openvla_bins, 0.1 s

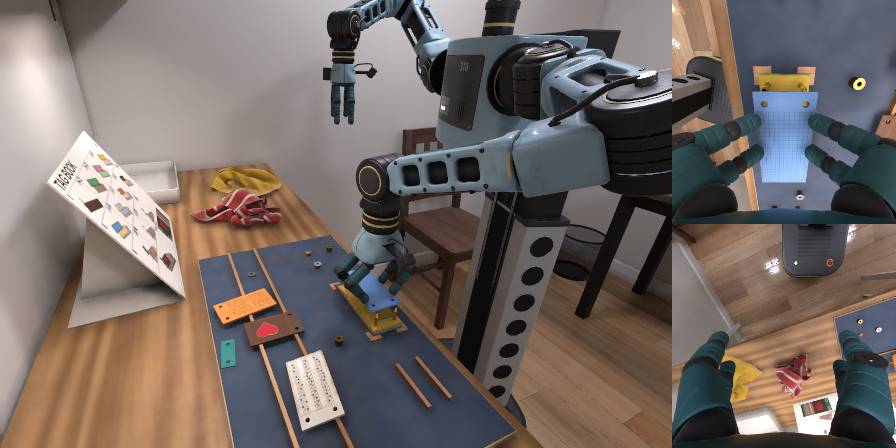R 16 -304 980, -2 90 43, 8 43 -90, 112, tips 19 -66 131, 19 66 131, -19 66 131, -19 -66 131. L 68 125 632, -3 90 44, -91 16 -39, 42, tips 19 30 115, 19 -28 114, -19 -28 114, -19 30 115. Base. Camera 440, 2 -90 -43

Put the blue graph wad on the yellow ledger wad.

128 128 128 128 128 128 255 128 128 128 128 128 128 128 128 128 128 128 128 129 129 127 128 128 129 62 128 128 128 128 128 128 128 128 128 128 128 128 128 128 128
